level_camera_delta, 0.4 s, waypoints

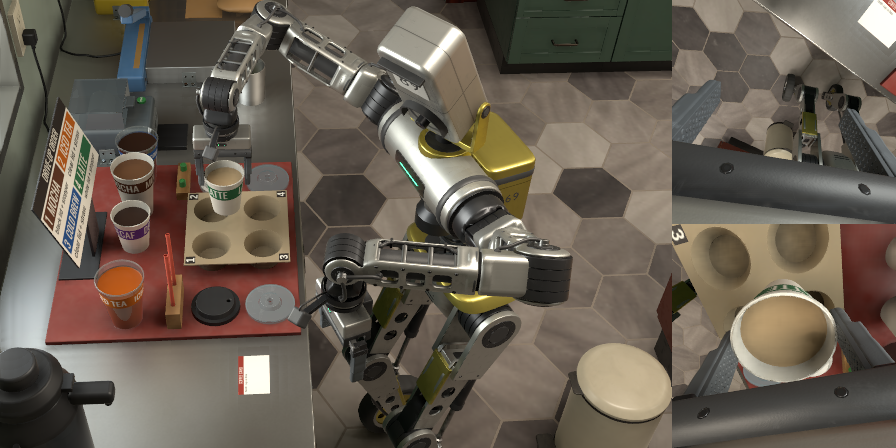R -195 1269 1425, -1 100 0, -100 -1 -7, 82. L 39 1210 950, 0 100 0, -40 0 92, 110. Base. Camera 1461, 2 70 71, 100 -3 0

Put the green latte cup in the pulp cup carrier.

R569542555500500499496 L500500500 B500500500
